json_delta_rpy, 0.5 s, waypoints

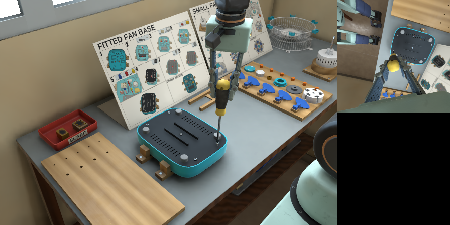R 374 -130 1023, 0 0 -100, 89 45 0, 31. Base. Camera -25 461 1469, 57 -57 -59, -71 -70 -1

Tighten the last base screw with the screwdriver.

{"arm": {"position": {"x": -1.4, "y": -0.2, "z": -2.0}, "rotation": {"roll": 0.1, "pitch": 0.0, "yaw": -24.0}, "grip": 0.16}, "base": {"forward": -0.1, "left": 0.1, "turn_left": 0.0}}
